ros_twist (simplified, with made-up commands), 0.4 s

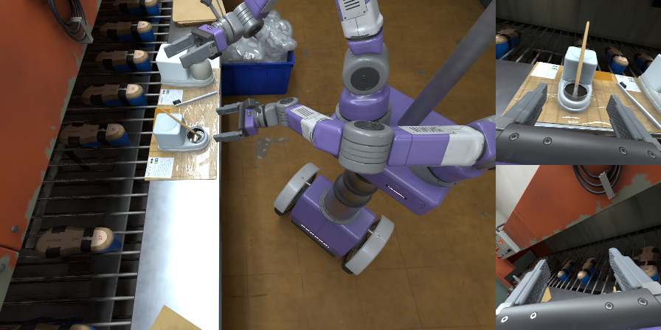R 357 -535 334, 98 -18 -2, -18 -92 -36, 94. L 327 -441 102, 62 -72 -32, -76 -65 0, 94. Camera 669 -14 838, -35 -31 -88, -67 74 1

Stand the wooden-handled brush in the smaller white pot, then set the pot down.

finished: true
